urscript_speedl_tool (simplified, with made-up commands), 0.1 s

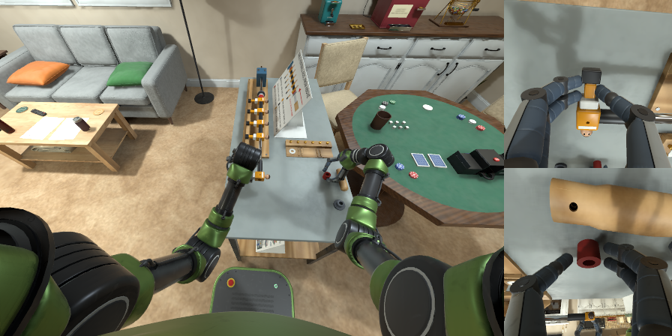R 369 736 475, -46 88 -10, 21 0 -98, 41, tips 0 -29 146, 12 29 147, -12 29 147. L -17 666 426, -3 100 1, 7 -1 100, 15, tips 0 17 145, 12 -15 146, -12 -15 146. Base. Camera 1543, 0 82 57, 100 0 0

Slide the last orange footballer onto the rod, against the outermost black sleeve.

right: speedl(in_tool([0.000, 0.000, 0.000, 0.00, 0.00, 0.00]), a=5)
right: rq_move(173)
right: set_thumb([0.000, 0.000, 0.000])
right: set_index([0.000, 0.000, 0.000])
right: set_middle([0.000, 0.000, 0.000])
left: speedl(in_tool([0.001, 0.148, 0.004, 0.00, 0.00, 0.00]), a=5)
left: rq_move(254)
left: set_thumb([0.000, 0.000, 0.000])
left: set_index([0.000, 0.000, 0.000])
left: set_middle([0.000, 0.000, 0.000])
set_base([0.000, 0.000, 0.00])
